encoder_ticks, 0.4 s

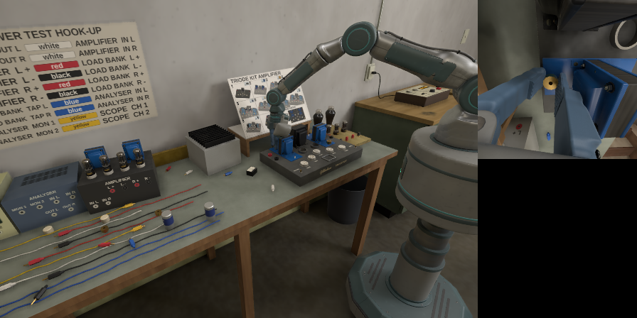R joints -14 61 71 3 50 -47, 682 168 53, -5 3 -100, -85 52 6, 22. Torso joints 253. Base. Camera 82 1067 589, 61 -63 -49, -74 -67 -7
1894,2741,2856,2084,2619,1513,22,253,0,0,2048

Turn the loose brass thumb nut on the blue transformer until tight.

1896,2741,2858,2100,2608,1693,12,253,0,0,2048
